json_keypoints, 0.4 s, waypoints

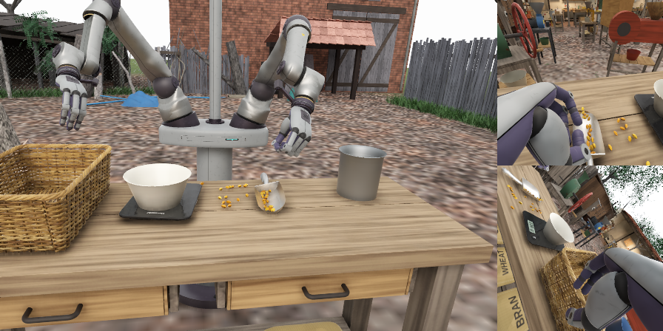R 561 -391 917, 35 -12 -93, 77 60 21, 32, tips 17 27 137, 25 76 138, 5 76 138, -14 77 133. L 672 192 871, 5 -54 -84, -97 -22 8, 0, tips 18 -39 112, 24 -61 113, 5 -36 97, -11 -30 87. Camera 1569 58 1139, -95 6 -32, 5 100 4
{"right": {"points": [519.2, -376.5, 1028.1, 540.9, -406.9, 911.1, 581.3, -375.5, 922.2], "thumb": [16.8, 26.9, 137.2], "index": [24.7, 75.8, 137.9], "middle": [5.5, 75.8, 137.7], "ring": [-14.1, 76.7, 133.3]}, "left": {"points": [665.6, 256.5, 971.8, 661.8, 189.4, 871.9, 681.3, 193.8, 870.3], "thumb": [17.7, -39.1, 111.7], "index": [24.0, -61.1, 112.9], "middle": [5.5, -35.7, 96.7], "ring": [-10.8, -29.9, 86.8]}}

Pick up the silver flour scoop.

{"right": {"points": [519.2, -376.4, 1028.2, 540.9, -406.9, 911.2, 581.4, -375.4, 922.2], "thumb": [17.0, 27.0, 137.2], "index": [24.7, 75.6, 137.9], "middle": [5.5, 76.6, 138.1], "ring": [-14.4, 76.6, 133.3]}, "left": {"points": [629.4, 232.0, 944.9, 666.4, 168.0, 849.8, 683.7, 177.6, 852.2], "thumb": [16.8, -38.6, 112.3], "index": [23.9, -64.0, 114.0], "middle": [5.5, -36.4, 98.5], "ring": [-10.9, -31.0, 88.3]}}
